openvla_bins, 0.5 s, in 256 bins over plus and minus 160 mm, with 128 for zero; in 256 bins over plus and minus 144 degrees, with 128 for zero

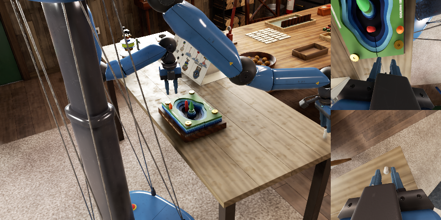R 630 63 1233, 27 79 55, 17 52 -83, 30. L 29 -90 1472, 8 83 54, -99 13 -5, 28. Base. Camera 830, -8 -84 -54

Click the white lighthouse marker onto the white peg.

131 152 144 128 128 128 80 128 128 128 128 128 128 75 128 128 128
